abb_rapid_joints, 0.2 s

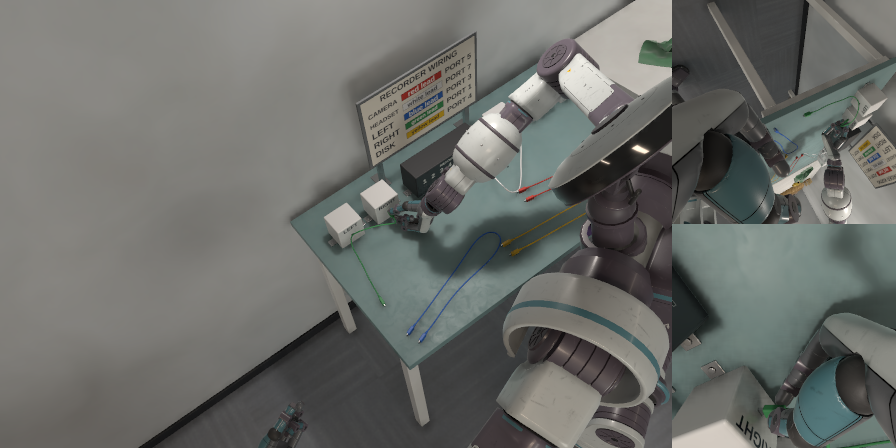R joints 76 53 -109 105 20 -42 -92, 675 -259 48, 95 10 -30, -31 6 -95, 0, tips 24 46 153, 24 71 154, 9 56 80. L joints 34 66 -46 71 152 -86 63, 538 433 215, -4 -91 41, -3 41 91, 11, tips 21 -36 153, 23 -80 155, 9 -54 93. Torso joints 552. Base. Camera -31 666 1560, 45 -43 -79, -83 -52 -19
T_ROB_R: MoveAbsJ [76.4,53.2,-109.3,104.5,19.8,-41.6,-92.4], vmax, fine, tool0;
T_ROB_R: g_MoveTo 0.0;
T_ROB_R: Set_thumb [23.8,45.8,152.7];
T_ROB_R: Set_index [24.5,71.1,154.2];
T_ROB_R: Set_middle [9.0,55.9,79.7];
T_ROB_L: MoveAbsJ [34.3,66.3,-46.2,71.2,152.0,-86.4,62.6], vmax, fine, tool0;
T_ROB_L: g_MoveTo 11.1;
T_ROB_L: Set_thumb [21.0,-35.6,153.5];
T_ROB_L: Set_index [23.3,-80.0,155.1];
T_ROB_L: Set_middle [8.8,-54.1,92.7];
Set_torso [552.3];
Set_base [0.0,0.0,0.0];

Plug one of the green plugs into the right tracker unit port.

T_ROB_R: MoveAbsJ [76.5,52.9,-109.3,103.9,20.1,-41.3,-92.6], vmax, fine, tool0;
T_ROB_R: Set_thumb [25.8,53.8,150.7];
T_ROB_R: Set_index [25.5,64.0,152.2];
T_ROB_R: Set_middle [9.0,55.6,79.0];
T_ROB_L: MoveAbsJ [34.4,66.2,-46.2,71.2,152.0,-86.4,62.6], vmax, fine, tool0;
T_ROB_L: g_MoveTo 10.8;
T_ROB_L: Set_thumb [21.3,-36.1,153.4];
T_ROB_L: Set_middle [8.8,-54.0,92.4];
